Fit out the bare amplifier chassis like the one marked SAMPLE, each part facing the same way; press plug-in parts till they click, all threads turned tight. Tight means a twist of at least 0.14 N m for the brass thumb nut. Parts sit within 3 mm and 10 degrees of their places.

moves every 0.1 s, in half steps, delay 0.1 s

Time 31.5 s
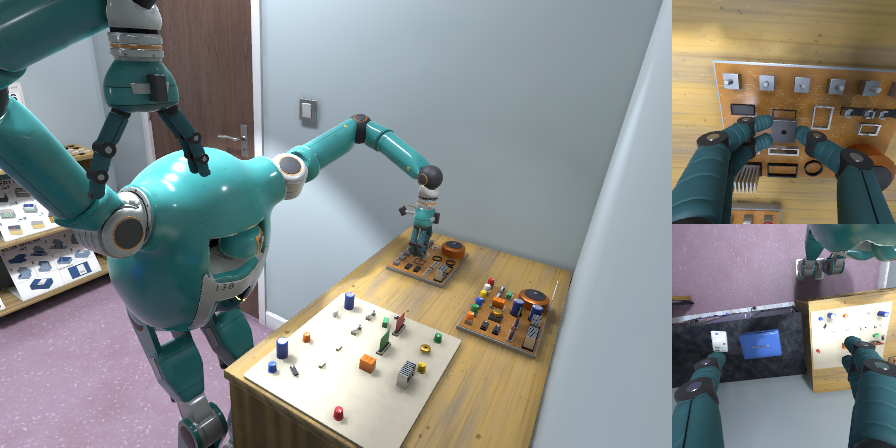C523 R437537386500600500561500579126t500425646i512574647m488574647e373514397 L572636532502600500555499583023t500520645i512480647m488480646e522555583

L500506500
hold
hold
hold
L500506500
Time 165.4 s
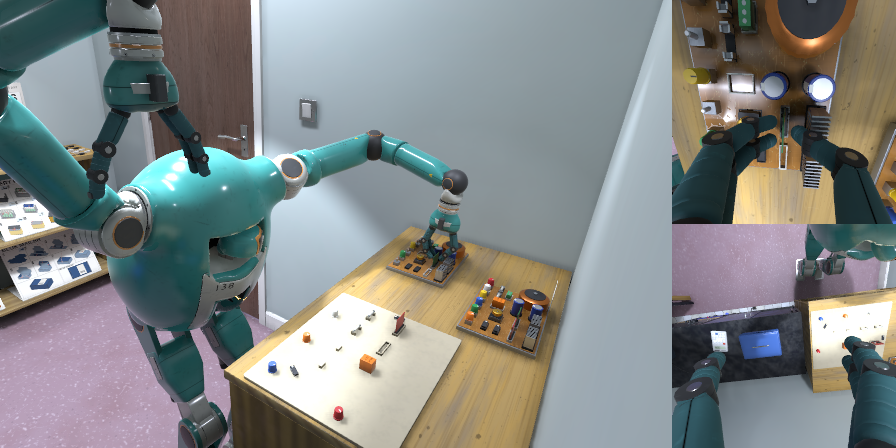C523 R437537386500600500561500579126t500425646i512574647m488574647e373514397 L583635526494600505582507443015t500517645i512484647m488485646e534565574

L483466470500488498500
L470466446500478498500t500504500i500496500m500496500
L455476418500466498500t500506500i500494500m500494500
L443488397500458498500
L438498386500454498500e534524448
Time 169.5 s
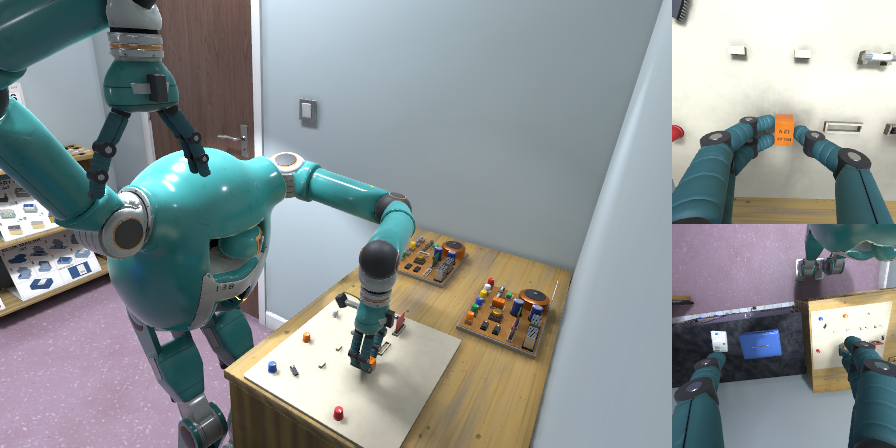C523 R437537386500600500561500579126t500425646i512574647m488574647e373514397 L523641416500600502556499583018t500518646i512483647m488483647e540587488

Lt500499500i500501500m500501500
Lt500491496i500506497m500506497
Lt500484492i500512494m500512495
Lt500479489i500517492m500516493
Lt500480490
Li500517493m500516493
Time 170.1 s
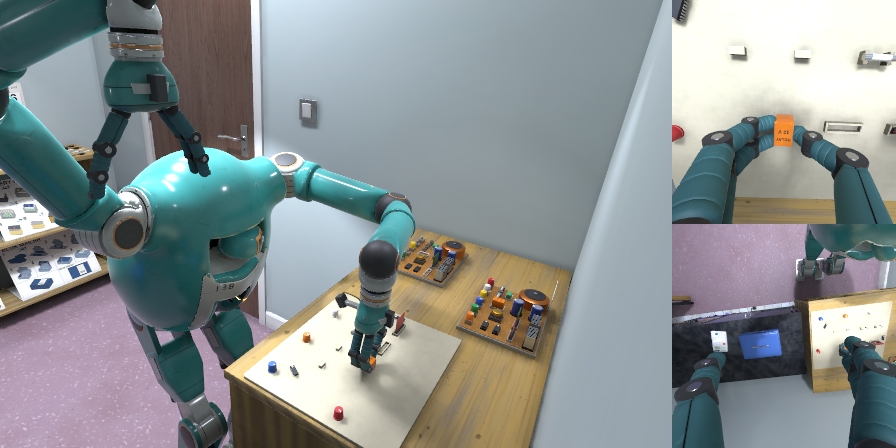C523 R437537386500600500561500579126t500425646i512574647m488574647e373514397 L523641416500600502556499583014t500516645i512484646m488484646e540587488

Lt500481491
hold
L500498500
L500488500
L502472504
L508452519
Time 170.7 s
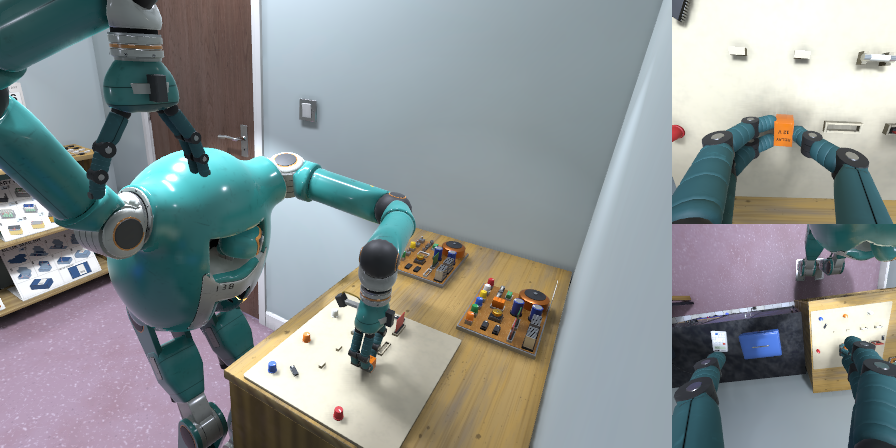C523 R437537386500600500561500579126t500425646i512574647m488574647e373514397 L523640416500600502556499583014t500515645i512484646m488484646e540587488

L516440540
L532450574
L547468604
L553486619
L553496621e526486626
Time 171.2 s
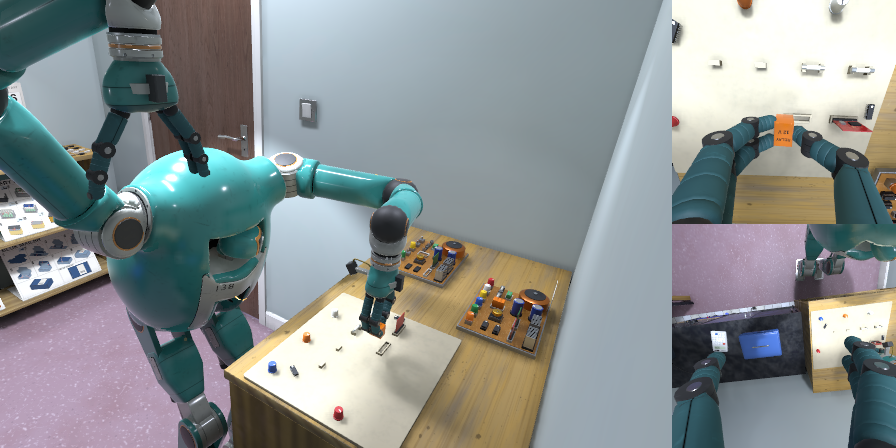C523 R437537385500600500561500579126t500425646i512574647m488574647e373514397 L528629428500600501556499583014t500515645i512484646m488484646e547581503

L553500621
L552500623
L552502623
L553502621
L553502621
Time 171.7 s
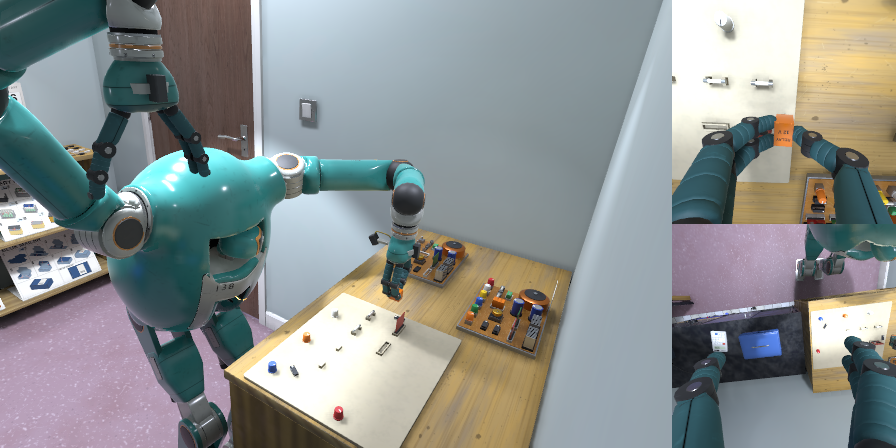C523 R437537386500600500561500579126t500425646i512574647m488574647e373514397 L543627462500600501556499583014t500515645i512484646m488484646e549577538

L552500623
L553500621500500500500
L555502621
L554502623
L552500623
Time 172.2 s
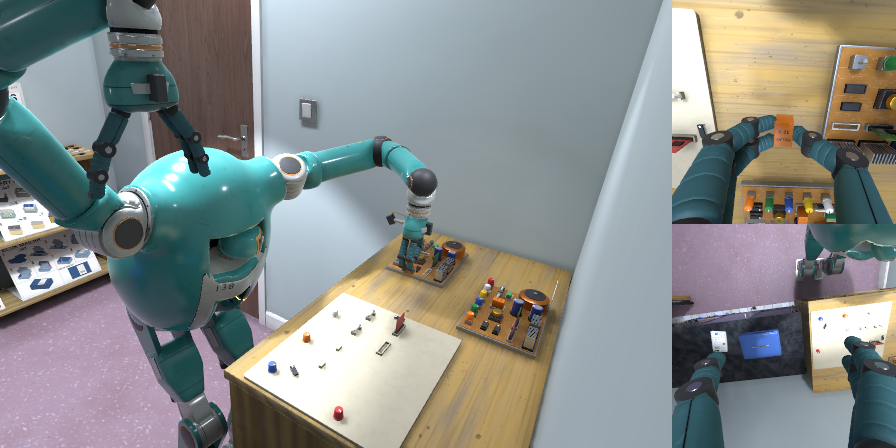C523 R437537386500600500561500579126t500425646i512574647m488574647e373514397 L558628498500600501556499583014t500515645i512484646m488484646e537567569

L553500621
L551502619
L548506610
L541510595
L532514574
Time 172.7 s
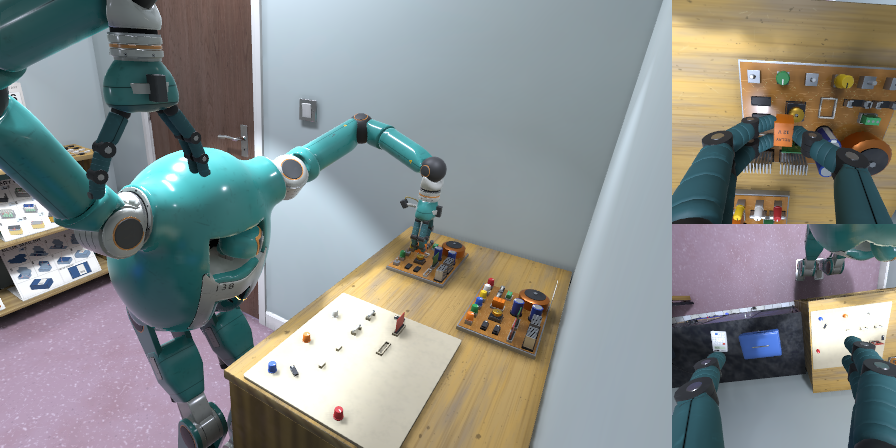C523 R437537386500600500561500579126t500425646i512574647m488574647e373514397 L572628531500600501556500583014t500515645i512484646m488484646e522553582

L522520553e493502507
L512522532
L508520515
L503516506
L500510502
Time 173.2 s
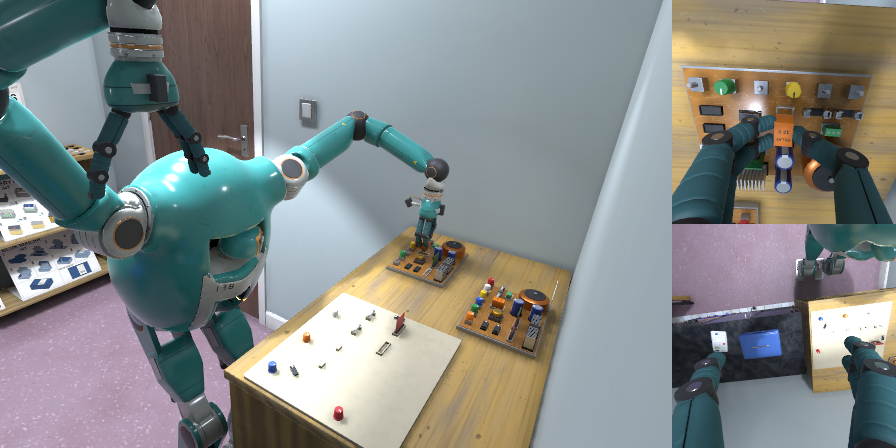C523 R437537386500600500561500579126t500425646i512574647m488574647e373514397 L578633543500600501556500583014t500515645i512484646m488484646e520552584

hold
hold
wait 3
L500504500498500502500
L500508500496498504500
L500510500496498504500
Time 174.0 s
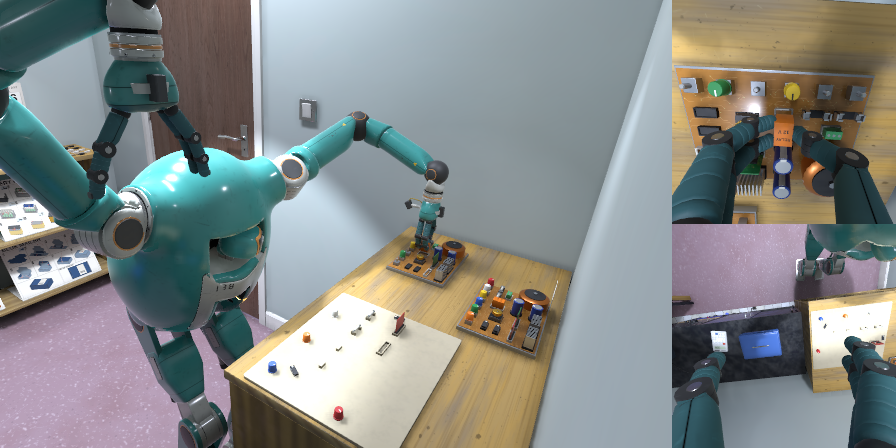C523 R437537386500600500561500579126t500425646i512574647m488574647e373514397 L578635544499600500556500583014t500515645i512484646m488484646e520553584

L500510500
L500510500
L500508500
L500508500
L500508500
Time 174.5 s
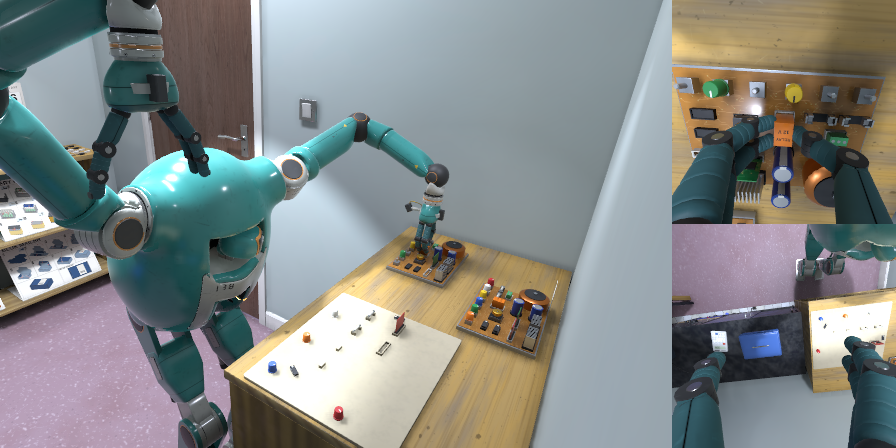C523 R437537386500600500561500579126t500425646i512574647m488574647e373514397 L578637544498600498555503584014t500515645i512484646m488484646e521553584

L500510500
L500510500
L498512500
L498516500
L500520502
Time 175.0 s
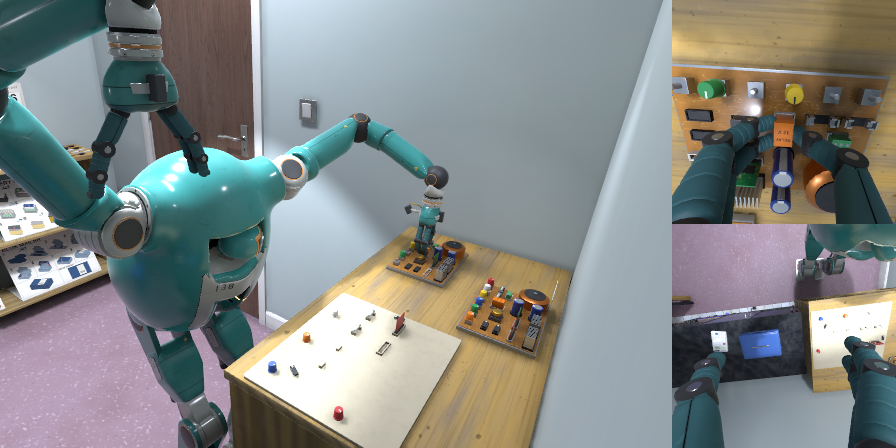C523 R437537386500600500561500579126t500425646i512574647m488574647e373514397 L578639544498600498555502584014t500515644i512485646m488484646e521554583

L500524502t500482492m500516494
Lt500481492
hold
hold
L498514500t500490496i500509497m500508497
L498508500t500501500i500501500m500501500
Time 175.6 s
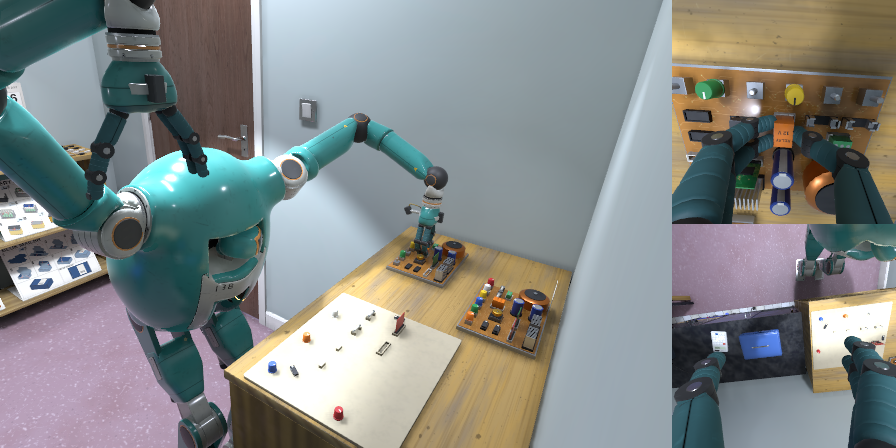C523 R437537385500600500561500579126t500425646i512574647m488574647e373514397 L578639544498600498555502584014t500515644i512484646m488484646e522554583

L500502500t500501500i500499500m500499500
L500498500t500502500i500497500m500497500
L500498502t500502500i500497500m500497500
hold
hold
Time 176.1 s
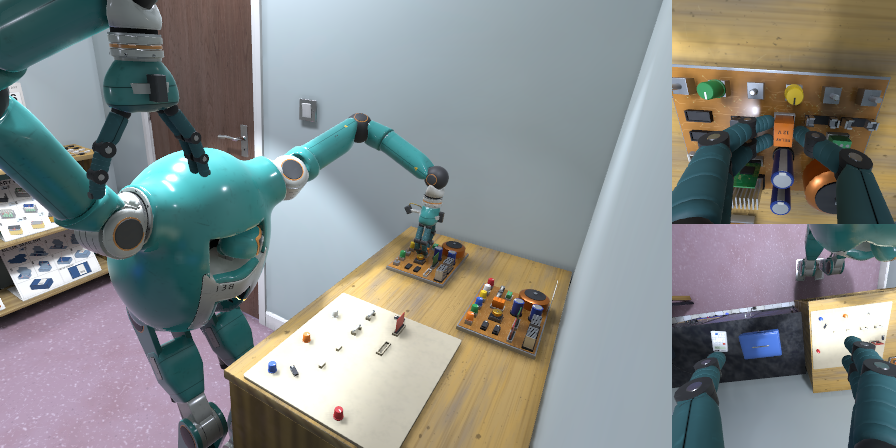C523 R437537386500600500561500579126t500425646i512574647m488574647e373514397 L578639544498600498555503584020t500519644i512481646m488481646e521554583

Lt500502500i500498500m500499500
L500496498m500499500
L500486498t500503501m500498501
L498472498500502500500
L488454485500508500500
L472444467500514500500t500497500i500503500m500503500
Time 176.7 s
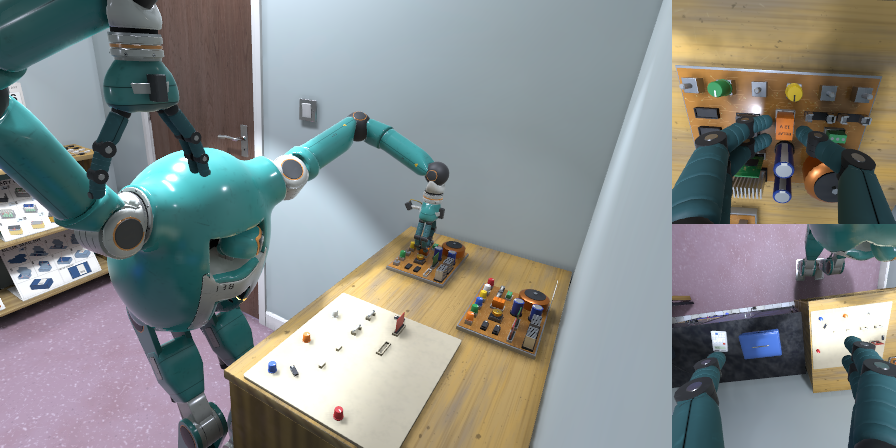C523 R437537386500600500561500579126t500425646i512574647m488574647e373514397 L577635543498600498556503583026t500522645i512479646m488479647e521553584

L451454436498528500500t500495499m500504499
L432470412498540500500t500497500i500502500m500503500
L423490399500546500500t500495499i500504499m500505499
L421502396500546500500t500489496i500509497m500509497
L419506396500546500500t500501500i500500501m500499500
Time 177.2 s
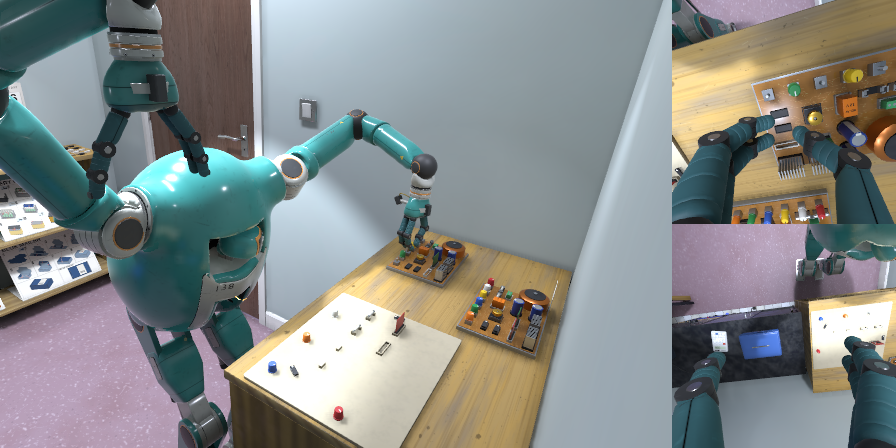C523 R437537386500600500561500579126t500425646i512574647m488574647e373514397 L561626522498600499580502560017t500517645i512483646m488483646e520551583

L419506396500546500500t500504501i500498501m500497501
L419506396498546500500
L419506396498546500500e566552435
L419506396500546500500e570554411
L419506396500546500500e569562393
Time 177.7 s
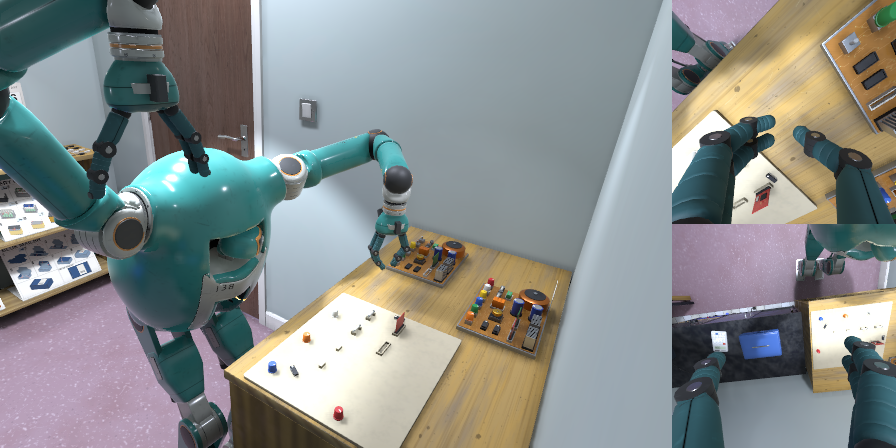C523 R437537386500600500561500579126t500425646i512574647m488574647e373514397 L539628494499600499598501521019t500519645i512483646m488482646e535564571

L417506398500546500500e560560378
L417506398500548500500e548550365
L419506396500548500500e534542359
L419506396500546502500
L419506396500546502500
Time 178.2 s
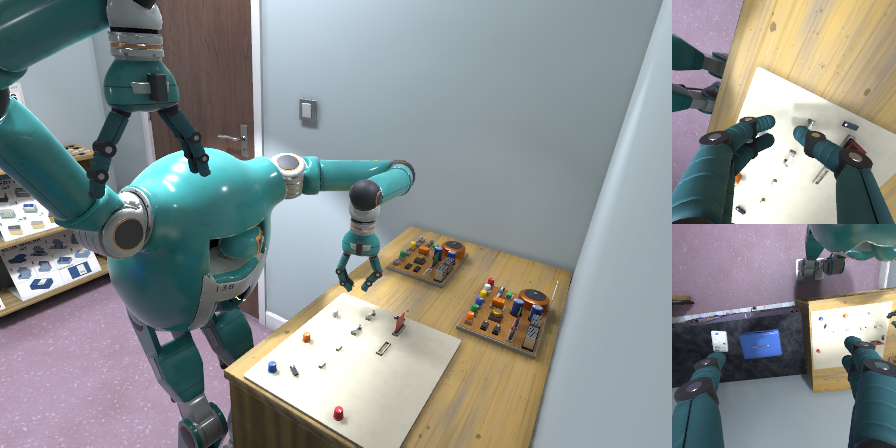C523 R437537386500600500561501579126t500425646i512574647m488574647e373514397 L517629466499600500597501476020t500519645i512482646m488482647e550578536

L419506396498546500500
L417506398498546500500
L417506398498546500500
L419506398500546500500
L421508400500546500500
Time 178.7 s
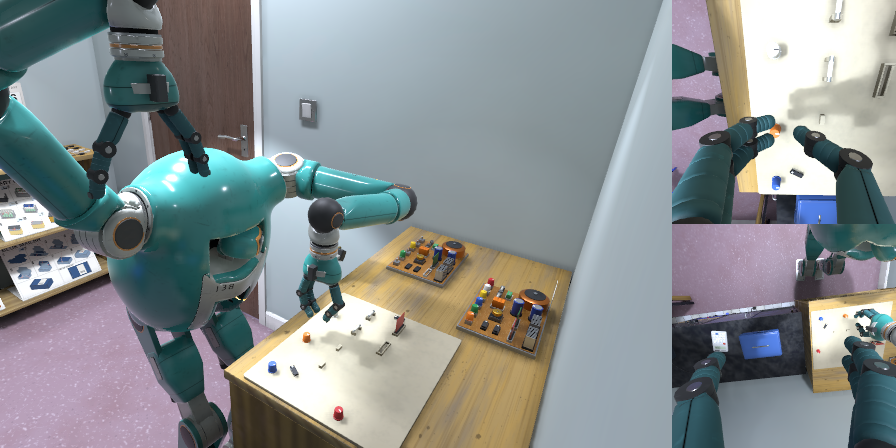C523 R437537386500600500561501579126t500425646i512574647m488574647e373514397 L497631441499600501581501441020t500519645i512482646m488482647e544584497

L428508409498542500500
L437508420498536500500
L451508438498528500500
L463510454498522500500
L476512467498516500500
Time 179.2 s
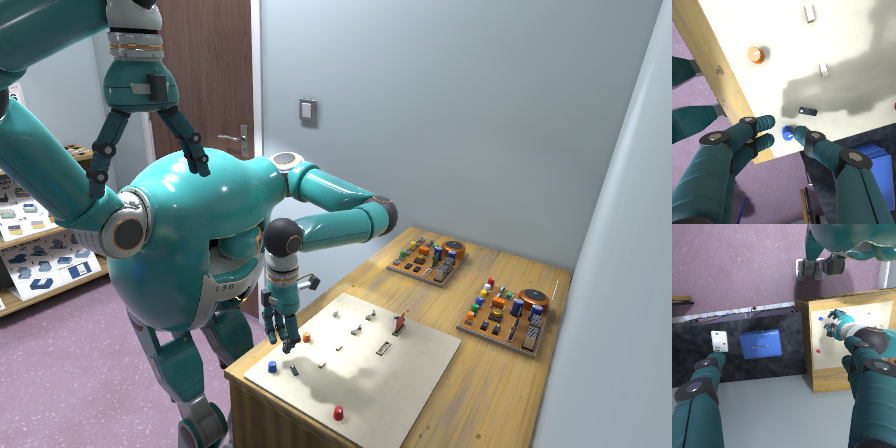C523 R437537386500600500561500579126t500425646i512574647m488574647e373514397 L478633416500600502553502415020t500519645i512482646m488482647e528584471

L484510478498510500500
L493508489
L498506498
L498504500500500502500
hold
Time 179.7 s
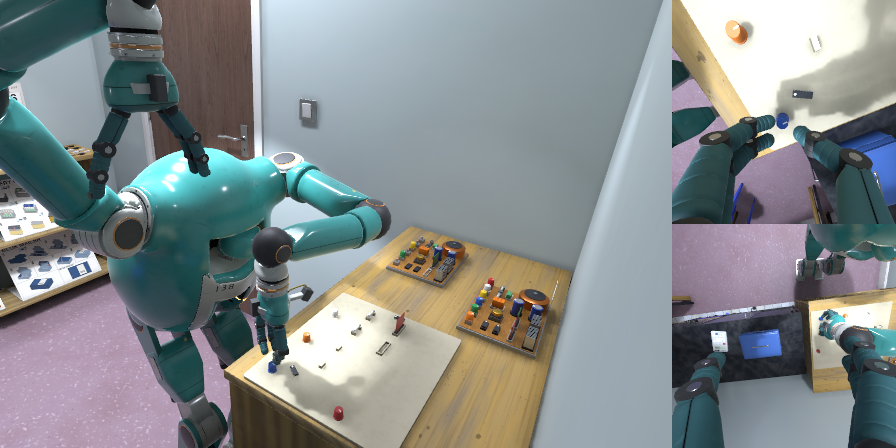C523 R437537386500600500561500579126t500425646i512574647m488574647e373514397 L475636412500600501547501412020t500519645i512482646m488482647e524585467

L500500500
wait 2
L500508498500504498500
L500518498498506498500
L498524498498506498500
L498524500500506498500
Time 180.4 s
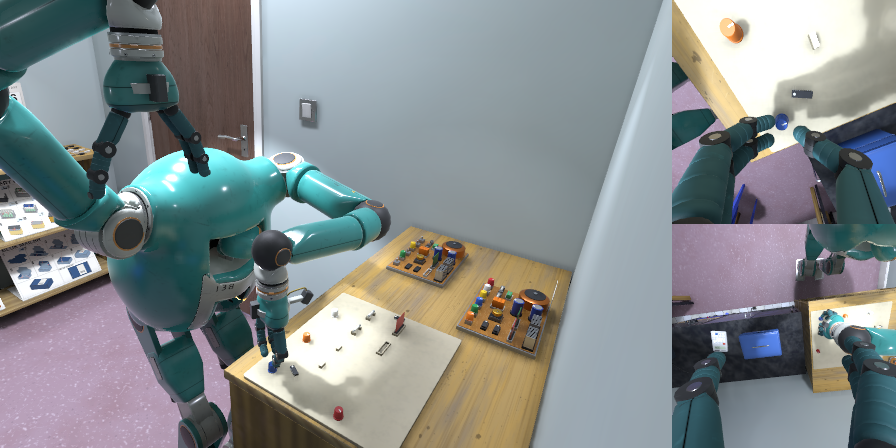C523 R437537386500600500561500579126t500425646i512574647m488574647e373514397 L475637412500600501545501411020t500519645i512482646m488482647e524586467

L498520500
L500516500
L500510500
L500506500t500497500i500504500m500504500
Lt500496500m500505500
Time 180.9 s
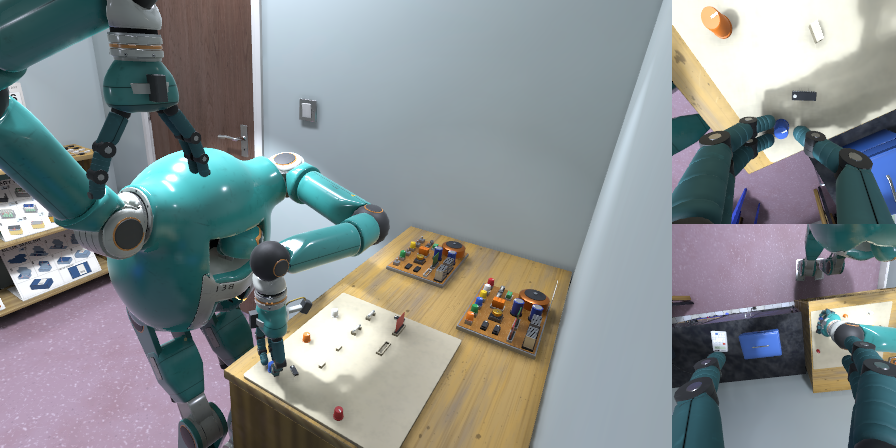C523 R437537386500600500561500579126t500425646i512574647m488574647e373514397 L475642412501600501542500409020t500519645i512482646m488482647e523588467

Li500504500
Lt500496500i500505500m500505500
Lt500496500m500505500
Li500505500m500505500
Lt500501500i500499500m500502500
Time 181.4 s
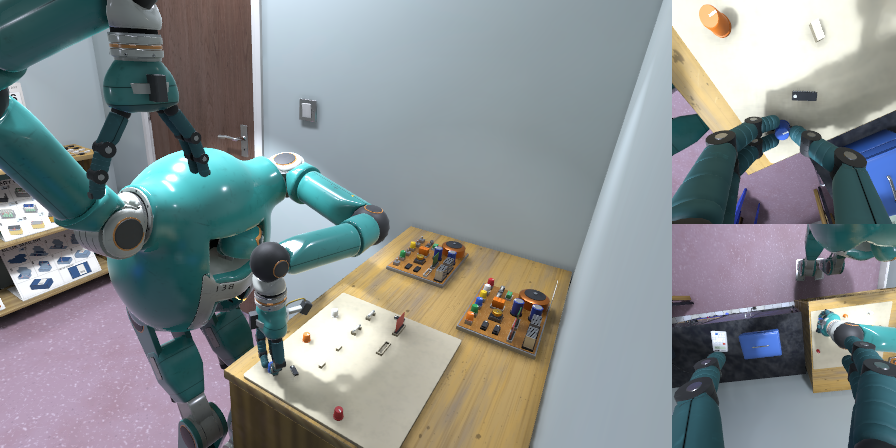C523 R437537386500600500561500579126t500425646i512574647m488574647e373514397 L475643412501600501542500409010t500515645i512487647m488487647e523588467

Lt500495498i500505498m500505498
Lt500488495i500509496m500509496
Lt500483492i500513494m500512494
Li500512495
Li500513495m500512495
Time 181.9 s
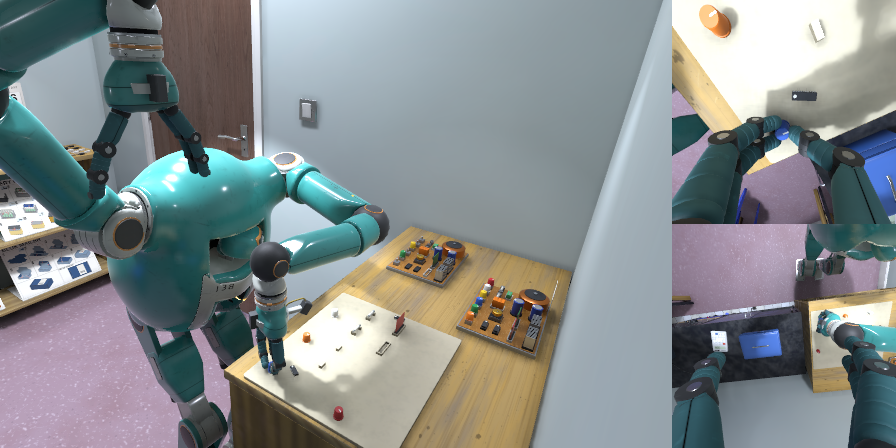C523 R437537386500600500561500579126t500425646i512574647m488574647e373514397 L475643412501600501542500409006t500512645i512489646m488490646e523588467

Lt500485493
hold
hold
L502486502
L505472507
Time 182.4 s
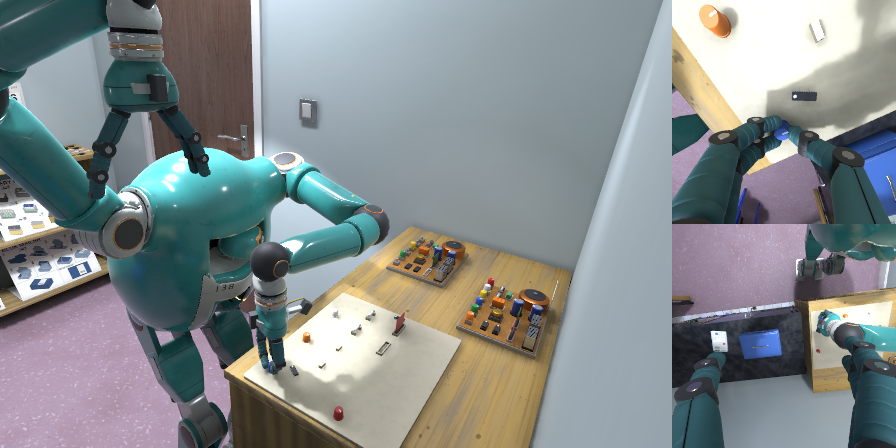C523 R437537386500600500561500579126t500425646i512574647m488574647e373514397 L475643412501600501542500409005t500512644i512490646m488490646e523588467

L517460526
L533454548
L554462575
L570478596502500502500
L576490609
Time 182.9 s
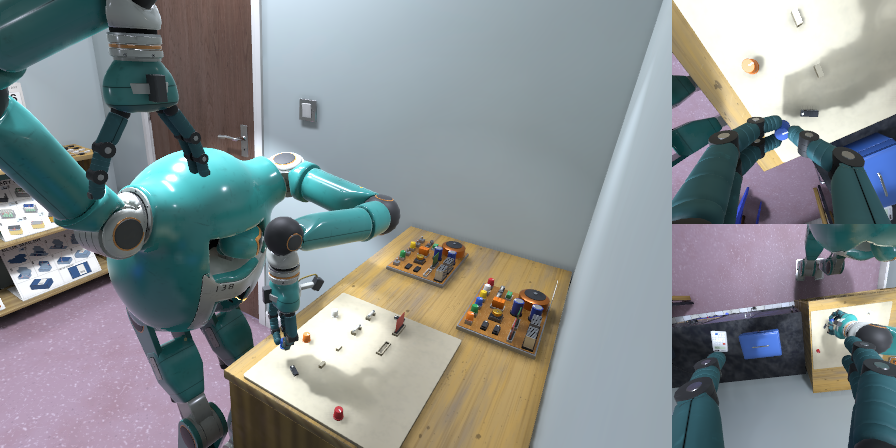C523 R437537386500600500561500579126t500425646i512574647m488574647e373514397 L482633422501600500542500409005t500512644i512490646m488490646e532584475

L576496609
L576498609504498500500
L576498609
L576498609e530484640
L578498612e515476649
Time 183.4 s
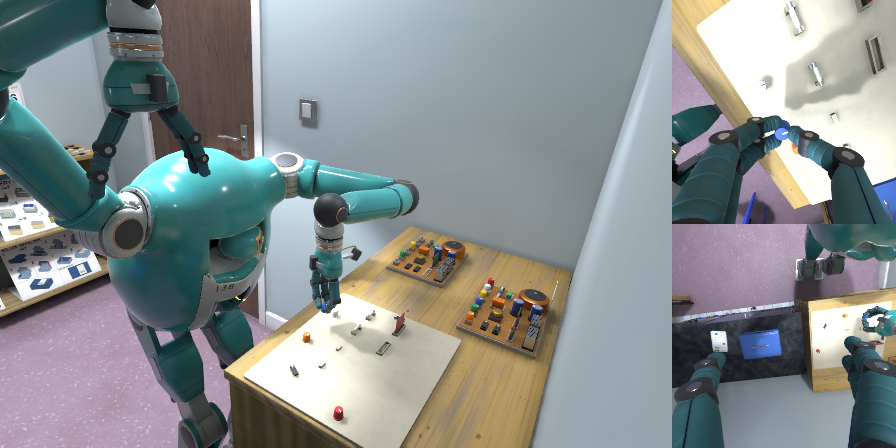C523 R437537386500600500561500579126t500425646i512574647m488574647e373514397 L502631452500600501543501410005t500512644i512490646m488490646e548583509

L578498610504500500500e502472655
L576498609
L576498609
L576498609502498500500
L576498609
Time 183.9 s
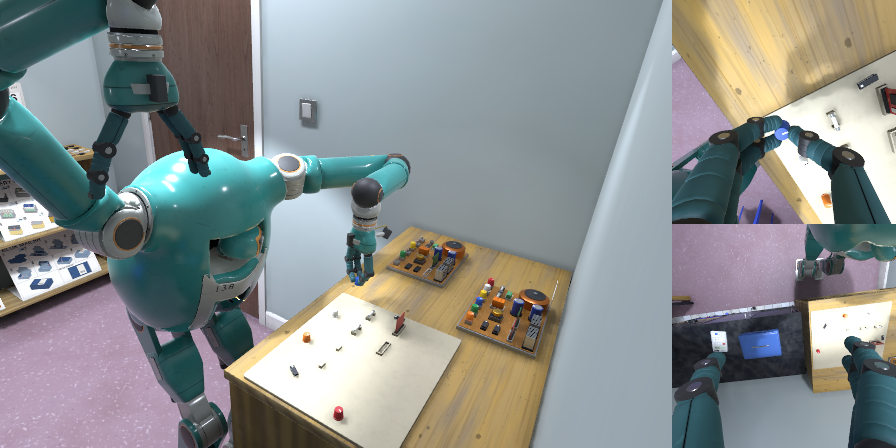C523 R437537386500600500561500579126t500425646i512574647m488574647e373515397 L523630482499600503543503410005t500512644i512490646m488490646e547575551

L578496610502500500500
L578496610504500500500
L578498610
L576498609502500500500
L574496607502500500500
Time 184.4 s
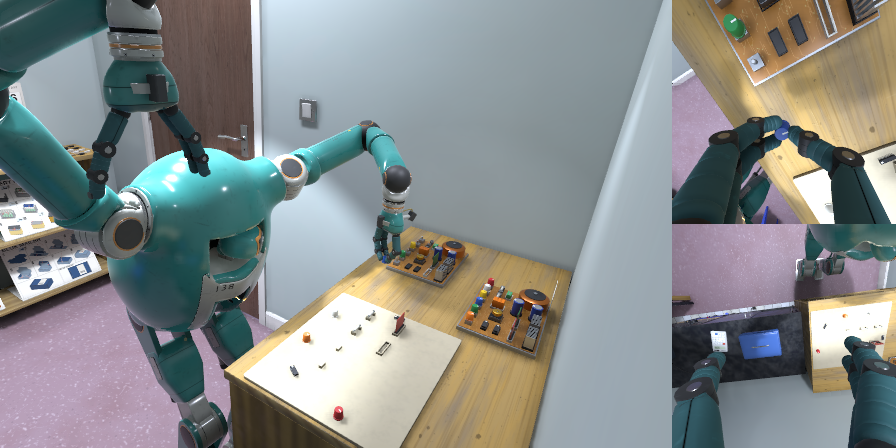C523 R437537386500600500561500579126t500425646i512574647m488574647e373515397 L544630512498600505544505410005t500512644i512490646m488490646e526557580

L567498598e455468523
L559502585502500500500
L549504568
L536506552
L524508535
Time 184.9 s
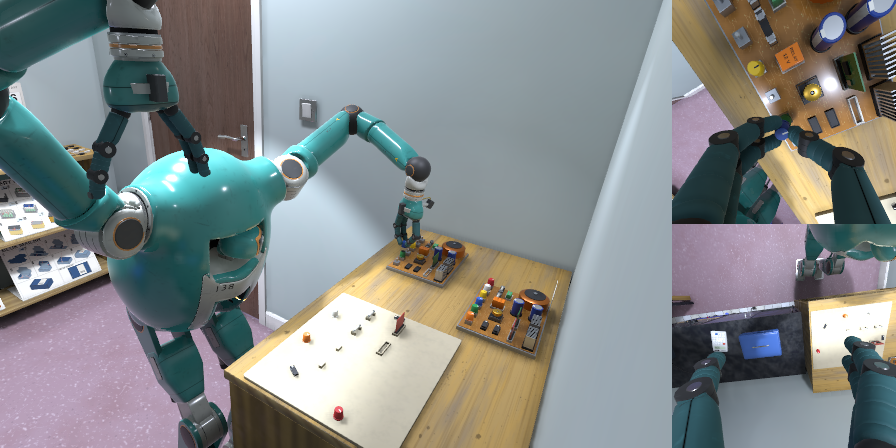C523 R437537386500600500561500579126t500425646i512574647m488574647e373515397 L561630537497600505544506411005t500512644i512490646m488490646e515548586

L516510522
L509508511
L504506504
hold
hold
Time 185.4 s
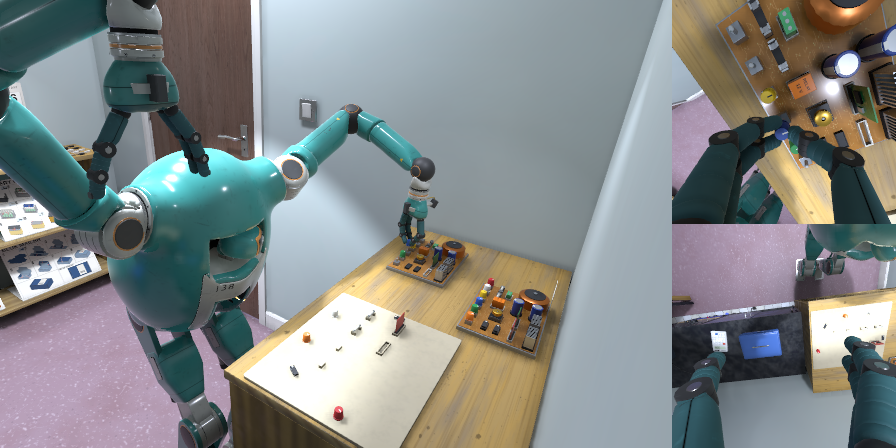C523 R437537386500600500561500579126t500425646i512574647m488574647e373514397 L565632542497600505544506411005t500512644i512490646m488490646e515548586

hold
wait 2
L500504500498494500500
L498510500496488500500
L498512502496488500500
L498510500496494500500
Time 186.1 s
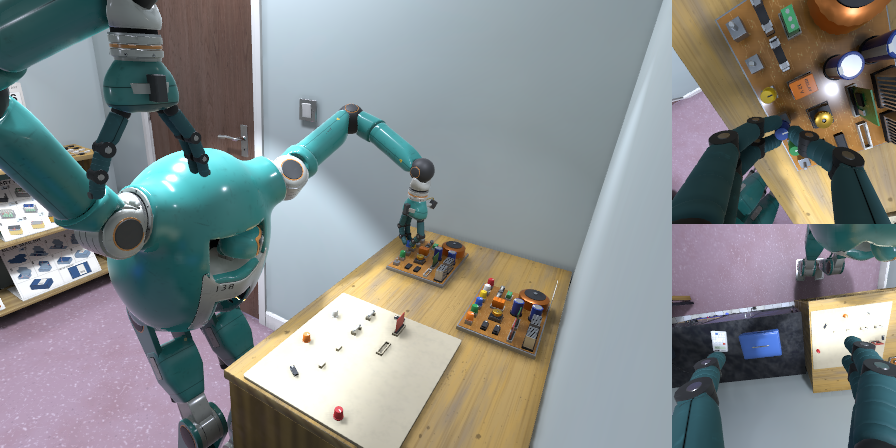C523 R437537386500600500561500579126t500425646i512574647m488574647e373514397 L565633542497600504548505413005t500512644i512490646m488490646e514547586

L500508500
L500510500
L500510500
L500510500
L500510500
